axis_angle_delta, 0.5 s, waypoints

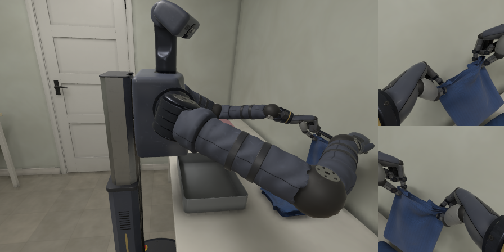R 725 -129 264, 46 44 -77, 78 21 59, 0, tips 13 38 123, 16 56 125, 7 45 63, -10 43 56, -22 42 51. L 717 12 263, 50 -39 -77, -80 13 -59, 0, tips 15 -35 124, 17 -51 126, 6 -45 63, -10 -43 56, -22 -42 51. Base. Camera 26 -707 592, 15 93 -35, 99 -14 4

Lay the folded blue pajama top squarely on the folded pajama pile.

right position: -0.2 0.0 -1.5; rotation: 0.47 -0.88 0.01 0.5; thumb: 0.6 2.9 -1.3; index: 0.6 -3.0 -1.5; middle: 0.0 0.0 0.0; ring: -0.1 0.0 0.0; little: 0.0 0.0 0.0
left position: -0.2 0.0 -1.5; rotation: -0.30 -0.95 0.00 0.7; thumb: 0.4 -3.2 -1.4; index: 0.7 3.3 -1.8; middle: 0.0 0.0 0.0; ring: 0.0 0.0 0.0; little: 0.1 0.1 0.1
base: 0.0 0.0 0.0
